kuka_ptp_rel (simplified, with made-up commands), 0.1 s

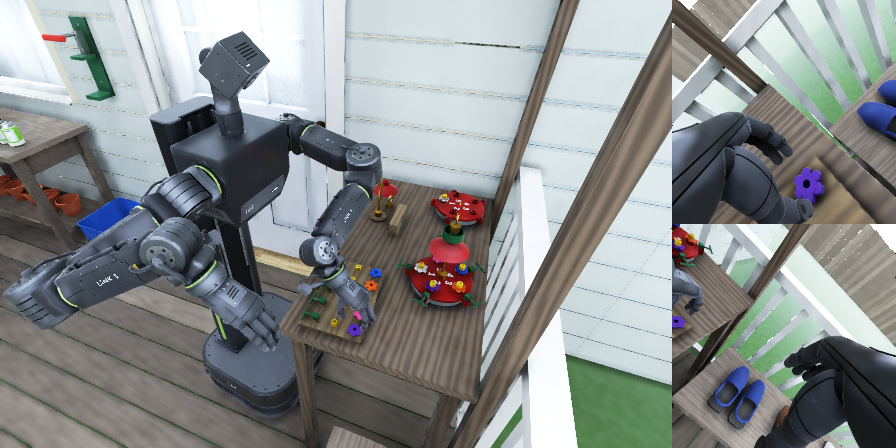R joints 141 98 -113 125 88 -81 20, 402 -380 248, 0 0 -100, 99 17 0, 81, tips 13 -10 103, 18 89 104, 3 90 105, -11 90 102, -24 88 86. L joints 91 -8 -106 85 53 -79 102, 496 -153 58, 3 0 -100, -100 -1 -3, 44, tips 13 -11 104, 20 -67 106, 5 -68 105, -8 -34 55, -18 -32 50. Torso joints 675. Base. Camera 711 -630 774, -38 68 -62, 88 48 0

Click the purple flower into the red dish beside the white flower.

L: PTP_REL {A1 -0.29, A2 -0.09, A3 -0.22, A4 -0.21, A5 -0.25, A6 0.19, A7 0.09}
L: GRIP(43.8)
